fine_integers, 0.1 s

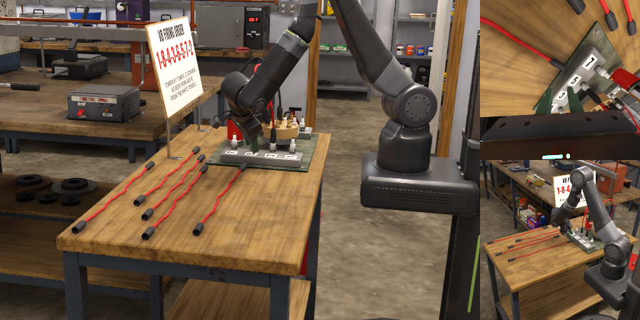R 496 -6 86, -9 -53 -84, 63 -68 37, 28. Base. Camera 190 1677 576, 19 -94 -30, -98 -20 2
49578,-622,8566,24736,8519,-3634,2814,0,0,0

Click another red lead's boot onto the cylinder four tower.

50710,-402,8944,22655,12340,-5081,2814,-17,12,0
